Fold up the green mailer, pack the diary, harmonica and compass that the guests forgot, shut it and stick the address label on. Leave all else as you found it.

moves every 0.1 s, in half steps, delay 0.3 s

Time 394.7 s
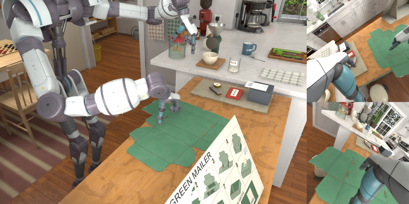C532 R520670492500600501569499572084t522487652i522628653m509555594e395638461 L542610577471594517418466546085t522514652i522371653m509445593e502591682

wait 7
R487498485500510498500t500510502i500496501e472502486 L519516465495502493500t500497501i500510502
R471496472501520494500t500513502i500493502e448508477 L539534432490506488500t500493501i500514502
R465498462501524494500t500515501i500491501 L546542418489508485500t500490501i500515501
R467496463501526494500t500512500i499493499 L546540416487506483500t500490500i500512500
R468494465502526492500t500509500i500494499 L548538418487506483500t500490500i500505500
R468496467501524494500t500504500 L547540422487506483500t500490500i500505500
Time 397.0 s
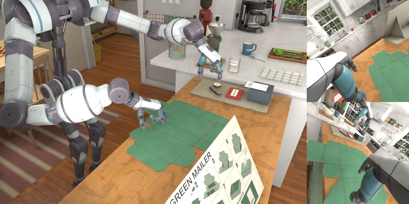C532 R499667469515599500596486523047t521513653i521606655m508554592e358644453 L575637523505600492421509561051t522491653i522394654m509446593e506609649

R468498467501524494500 L548542418486506481500
R468496467499526494500 L547542420487506483500
R468496467499526494500 L547542420487506483500
R470498469501524494500 L547542420486506481500
R470502469501524494500 L548542418486506481500
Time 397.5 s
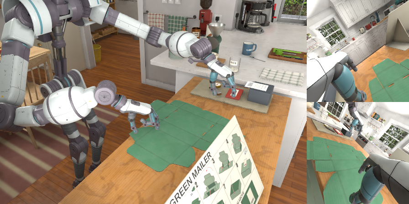C532 R491666460520598498598480499051t522509653i522607655m508555593e345646454 L588648501518596480428527564051t522491653i522393654m509446593e505614631

R470508469501524494500 L547542420487506483500
R477518475501518496500 L541546431489504485500
R485530483498512498500 L531550447490504488500
R491534492 L521550468494502491500
R496532499500502500500 L511548486
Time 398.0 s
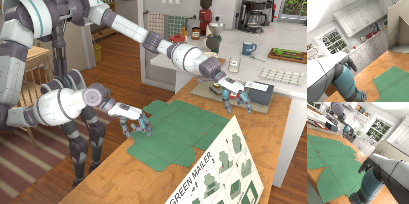C532 R482666451524597494594475477051t522509653i522607655m508555593e334649458 L602659479529590468436543564051t522491653i522393654m509446593e501616607

R500532502 L505548497
R500532502 L502544498
R500520498 L502526500
R500518498 L500516498
hold
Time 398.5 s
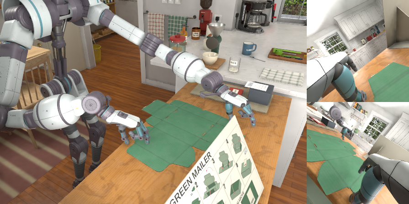C532 R481675450525597493593474473051t521509653i522607655m508555593e330653462 L605672473533587464439549563051t522491653i522393654m509446593e497614591

Lt500504500
Rt500496501 L505512497t501505500
R513512499 L497510493t501506500
R522510503t500495500 L489506492t501507500
R526508503 L486502491500500500500t503509501e500516518
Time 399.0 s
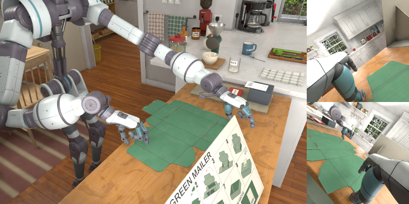C532 R480675450523597494593476473049t521512653i522607655m508555593e331652462 L605673473533588465439548563047t521487653i522393654m509446593e496613589

R526506503 L487500495t504510501
R523506497t504503501 L492500511500500500500t504511500
R519506488t504505501 L498504530t503509500
R521506480t504507501 L499504553502500502500
R526508475t502508501 L496508567503500505500
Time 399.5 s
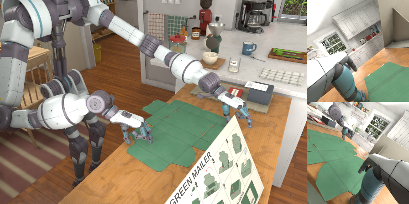C532 R485675451523597494593476473057t519503653i522607655m508555593e335653462 L601672472533588466439548564050t521489654i522393654m509446593e496617593

R528508471t501508500 L491508572503500505500
R527508469t499507500 L485510571504500503500t498505499
R525508468 L481510570505500503500t498504499
R525506468t498504500 L476510567505500505500t497504499
R526506471t497503500 L470508565505500505500
